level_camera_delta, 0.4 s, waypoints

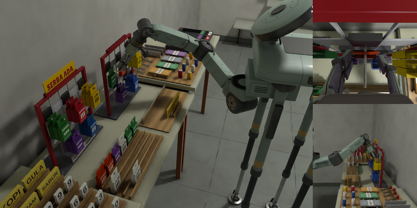R -170 715 1339, -47 87 17, 34 0 94, 61. Base. Camera 1729, 0 59 81, 100 0 0

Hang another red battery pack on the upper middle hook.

R536490470500499500500 B500501500
